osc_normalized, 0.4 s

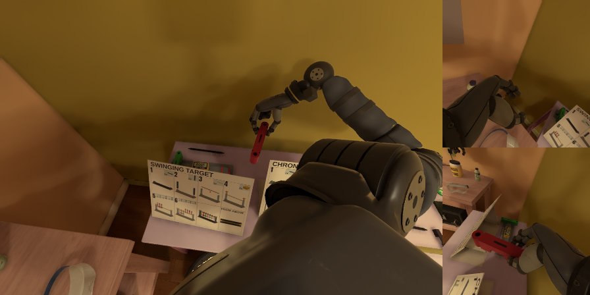R 319 -408 318, -17 29 -94, 86 51 0, 20, tips 16 27 124, 25 62 125, 5 62 124, -10 43 56, -22 41 51. L 427 333 342, 20 -79 -58, -97 -25 1, 38, tips 15 -20 124, 24 -73 126, 6 -73 125, -10 -40 66, -21 -39 59. Base. Head -40 54. Camera 106 -47 774, 44 -37 -81, -64 -76 0

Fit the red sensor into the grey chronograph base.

[0.000, 0.000, 0.000, 0.000, 0.000, 0.000, 0.88, 0.000, 0.000, 0.000, 0.000, 0.000, 0.000, 0.000, 0.000, 0.000, 0.000, 0.000, 0.000, 0.000, 0.000, 0.000, 0.002, -0.007, 0.005, 0.000, 0.000, 0.000, 0.21, 0.000, 0.000, 0.000, 0.000, 0.000, 0.000, 0.000, 0.000, 0.000, 0.000, 0.000, 0.000, 0.000, 0.000, 0.000, 0.000, 0.000, 0.239, 0.000, 0.000]
